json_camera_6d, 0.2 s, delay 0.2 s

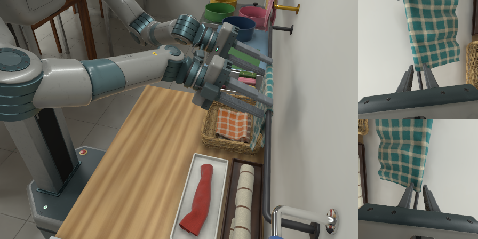R 207 -30 684, 91 41 5, 33 -65 -68, 31. L 255 -160 832, 91 40 5, -33 65 69, 31. Base. Camera 1616, 3 -74 -67
{"right": {"position": [0.207, -0.030, 0.684], "rotation": [0.248, -0.640, 0.727, 0.331, -0.650, -0.685], "gripper": 0.031}, "left": {"position": [0.255, -0.160, 0.832], "rotation": [-0.245, 0.645, -0.724, -0.325, 0.649, 0.688], "gripper": 0.031}, "base": [0.000, 0.000, 0.000]}

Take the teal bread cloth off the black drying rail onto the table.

{"right": {"position": [0.209, -0.024, 0.688], "rotation": [0.248, -0.640, 0.727, 0.331, -0.650, -0.685], "gripper": 0.031}, "left": {"position": [0.258, -0.155, 0.836], "rotation": [-0.246, 0.644, -0.724, -0.325, 0.649, 0.688], "gripper": 0.031}, "base": [0.000, 0.000, 0.000]}
